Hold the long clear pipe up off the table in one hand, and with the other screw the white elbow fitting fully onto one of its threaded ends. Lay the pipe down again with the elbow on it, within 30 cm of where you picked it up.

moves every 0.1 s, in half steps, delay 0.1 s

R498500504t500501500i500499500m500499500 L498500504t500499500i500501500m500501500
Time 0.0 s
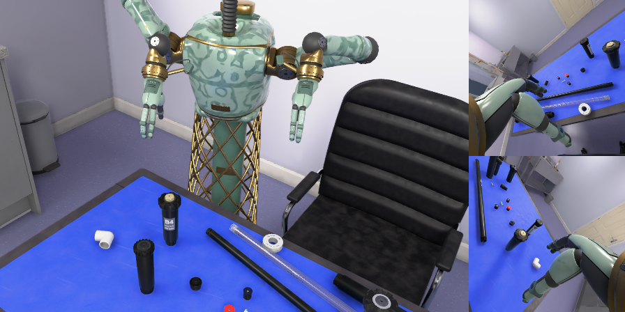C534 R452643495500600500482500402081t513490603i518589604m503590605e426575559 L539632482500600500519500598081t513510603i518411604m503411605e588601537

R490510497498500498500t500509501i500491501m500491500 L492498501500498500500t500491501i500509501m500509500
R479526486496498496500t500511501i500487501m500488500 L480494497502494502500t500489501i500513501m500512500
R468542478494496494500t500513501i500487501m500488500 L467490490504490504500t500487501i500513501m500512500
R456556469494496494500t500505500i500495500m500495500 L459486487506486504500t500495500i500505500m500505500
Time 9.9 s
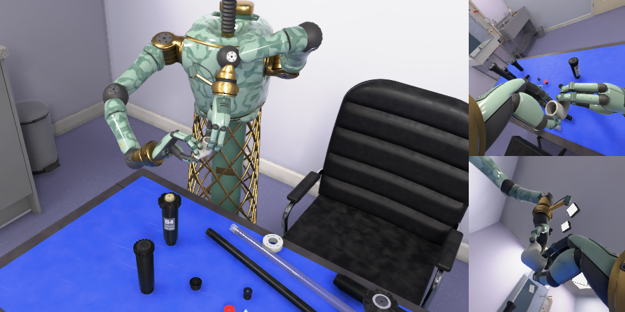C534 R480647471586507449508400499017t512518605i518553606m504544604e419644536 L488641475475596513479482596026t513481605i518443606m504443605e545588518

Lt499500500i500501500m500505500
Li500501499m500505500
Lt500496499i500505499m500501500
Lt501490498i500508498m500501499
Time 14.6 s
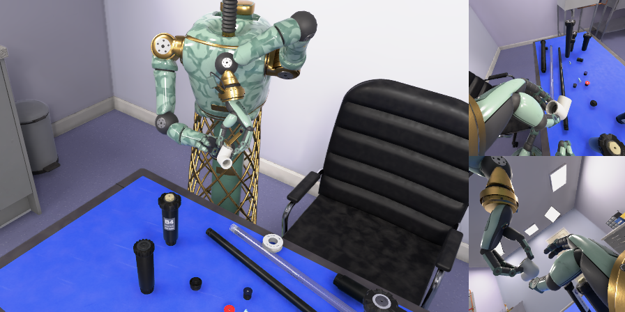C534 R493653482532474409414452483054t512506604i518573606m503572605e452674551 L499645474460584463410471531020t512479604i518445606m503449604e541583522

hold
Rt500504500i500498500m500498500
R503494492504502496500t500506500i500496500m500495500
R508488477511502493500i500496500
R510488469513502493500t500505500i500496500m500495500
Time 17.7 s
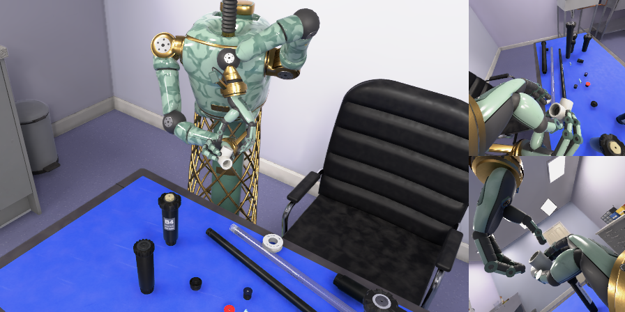C534 R497650472530481406411458480021t512522604i518555605m503557605e459669546 L501641476460584463410471532047t513491605i518431605m504431605e544581524

L572500499502528476500
R500498502500500504500 L577528486502536470500
R496496504498498522500 L570542479501540466500
R491492507495494544500e452506500 L558544478501542464500
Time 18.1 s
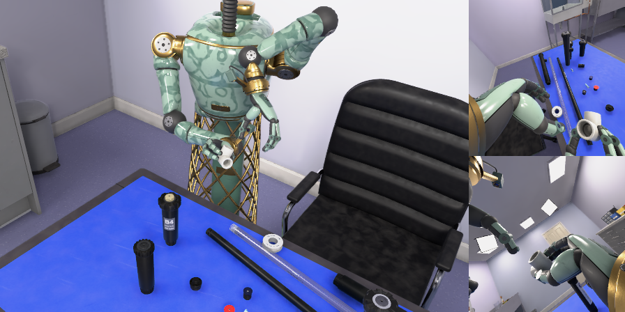C534 R497649472530481407412457480021t512522604i518555605m503557605e459669546 L517641476467590470415485550054t513494605i518427605m504427605e556581526

R487488513491490564500 L545544481501542466500
R485486517488486575500 L540544481501540466500
R485484515484482581500 L532544480501540466500
R489484513480478581500e401458487 L528546480501540466500
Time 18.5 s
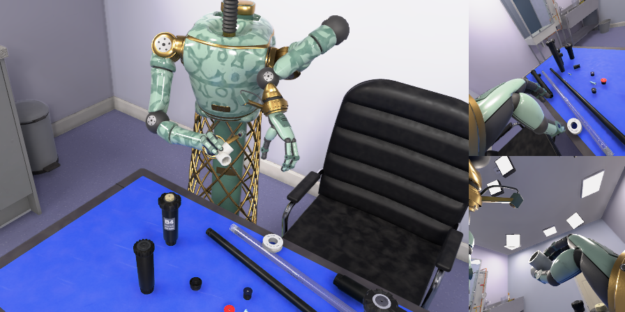C534 R495648474543493410441422478021t512522604i518555605m503557605e443669546 L529652470484596479434505575054t513494605i518427605m504427605e562585524

R489484513476476578500e409446487 L524546478501540466500
R491484513472472576500e415432486 L520546477501542466500
R491484513470468574500 L514546479501542466500
R489486513469466570500 L507546480500540468500
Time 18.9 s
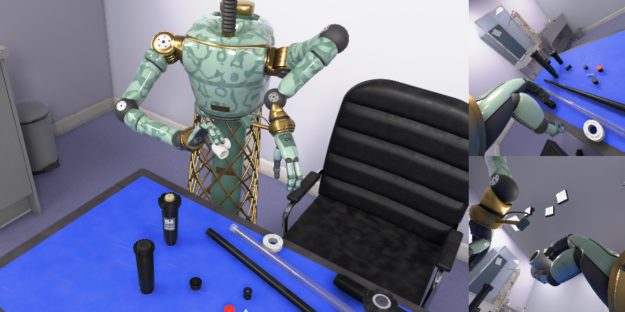C534 R494645477558510419501401489021t512522604i518555605m503557605e422658543 L535662465503598482464518591054t513494605i518427605m504427605e562590520

R489488511469468562500 L503548480500540468500
R491488509474470552500 L502548478500542468500
R495490508479476541500 L499548480501542466500
R497492508484482529500 L497548480501540466500
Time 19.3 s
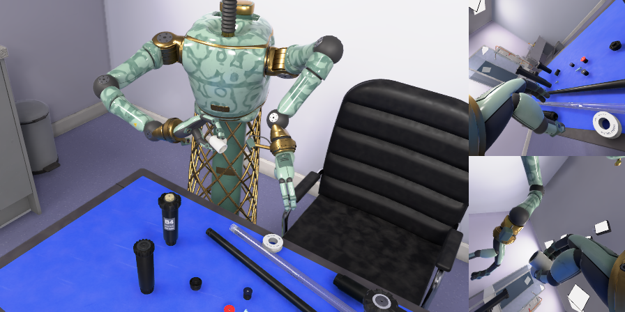C534 R492643479568524431546413516021t512522604i518555605m503557605e411637539 L536673459522595479499522598054t513494605i518427605m504427605e558595515

R500496506491490515500 L495550480500540468500
R500498506496496504500 L493550479500542468500
L491550481500542468500
L489548481500540468500
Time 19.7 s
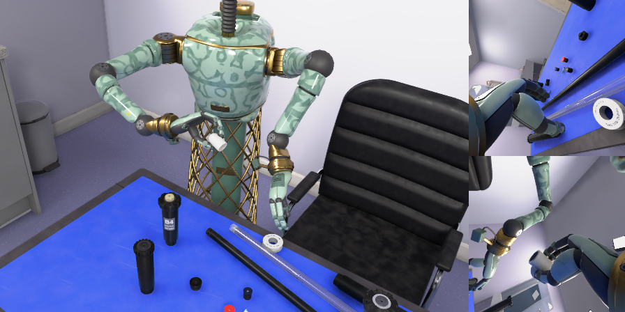C534 R491642480570528435556422527021t512522604i518555605m503557605e411630538 L536684454537588469535517592054t513494605i518427605m504427605e552603510

Rt503513496 L487544483500536472500
L487540485500532474500
L489534487500528478500
L493526489501522482500
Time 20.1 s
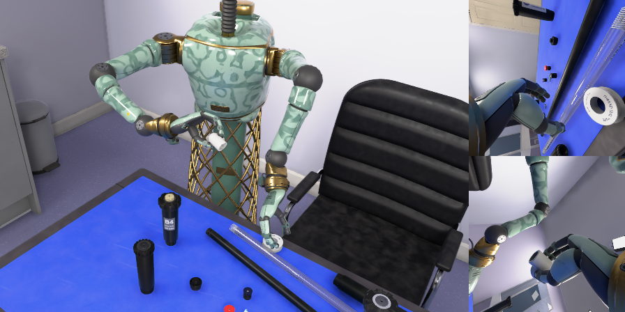C534 R491642480570528435556422527021t513522604i518555605m503557605e411630538 L534694449546578458562506578054t513494605i518427605m504427605e546612506

L496514496501512490500
L498504502
hold
hold
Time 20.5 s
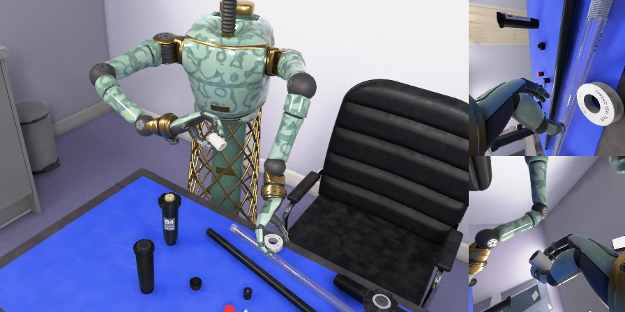C534 R491642480570528435556421527021t513522604i518555605m503557605e411630538 L533698447548574453570500571054t513494605i518427605m504427605e544615505

hold
hold
R504500502 L504498502
hold
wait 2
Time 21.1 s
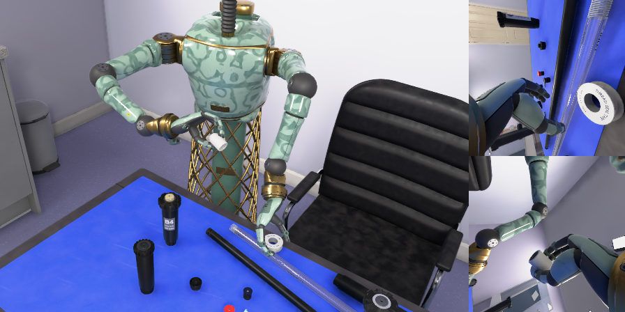C534 R492642480570528435556421527021t513522604i518555605m503557605e411630538 L533698447548574453570500571054t513494605i518427605m504427605e544615505

L510514495t500496500i500504500m500504500
L523530486500502500500t500495500i500505500m500505500
L530536480m500505500
L530538480t500496500i500505500m500505500
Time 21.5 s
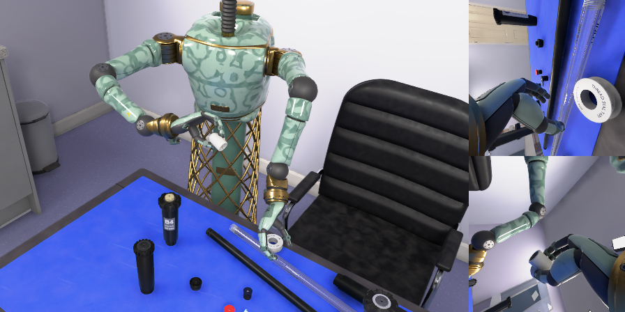C534 R492642480570528435556421527021t513522604i518555605m503557605e411630538 L535701445548574453570500571048t513491605i517430605m504430605e545619505

L523532484t500496500i500505500m500505500
L517522489t500496500i500505500m500505500
L508510497t500496500i500505500m500505500
Lt500496500i500505500m500505500
